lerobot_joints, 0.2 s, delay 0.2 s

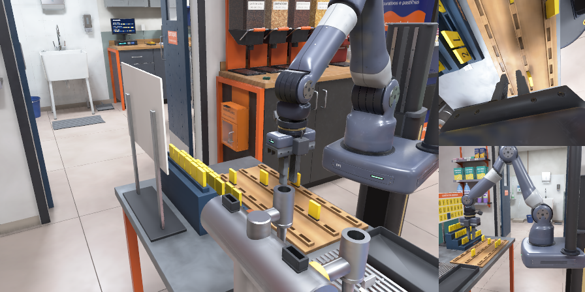R joints 2 34 97 0 49 -77, 475 -13 912, 0 0 -100, -97 26 0, 20. Torso joints 501. Base. Camera 1112 414 1281, -65 -68 -35, -72 69 -1
{"j1.pos": 1.7, "j2.pos": 33.7, "j3.pos": 96.7, "j4.pos": -0.3, "j5.pos": 49.5, "j6.pos": -76.6, "grip.pos": 18, "t1.pos": 501.4, "forward.pos": 0.0, "left.pos": 0.0, "turn_left.pos": 0.0}

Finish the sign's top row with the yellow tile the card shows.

{"j1.pos": -6.8, "j2.pos": 34.2, "j3.pos": 101.9, "j4.pos": 0.1, "j5.pos": 44.1, "j6.pos": -68.3, "grip.pos": 18, "t1.pos": 501.4, "forward.pos": 0.1, "left.pos": -0.1, "turn_left.pos": 0.0}
